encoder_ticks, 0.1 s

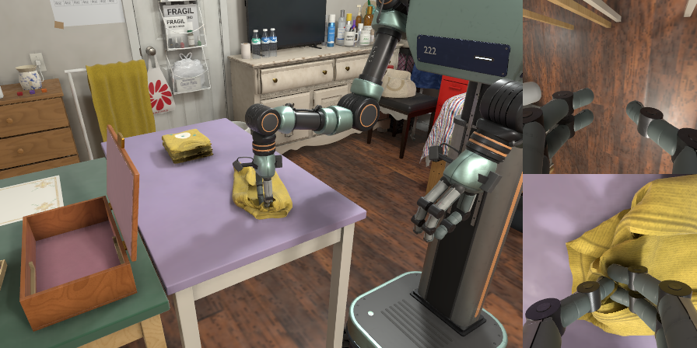R joints 19 -3 84 1 -102 110, 521 -208 26, 1 5 -100, -32 -94 -5, 0, tips 0 -4 142, 12 6 144, -12 6 145. L joints -3 8 136 13 -106 7, 435 231 172, 42 -10 -90, -91 2 -42, 31, tips 0 25 146, 12 -23 147, -12 -23 147. Torso joints 745. Base. Camera 941 551 563, -42 -78 -46, -87 49 -3
2262,2018,3002,2054,889,3297,0,0,-4,142,12,6,144,-12,6,145,2009,2139,3593,2196,839,2124,31,0,25,146,12,-23,147,-12,-23,147,745,0,0,2048

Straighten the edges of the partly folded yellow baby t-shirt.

2262,2015,3002,2052,892,3298,0,0,8,136,12,-4,140,-12,-5,140,2009,2139,3593,2197,840,2124,31,0,24,145,12,-24,147,-12,-23,147,745,0,0,2048
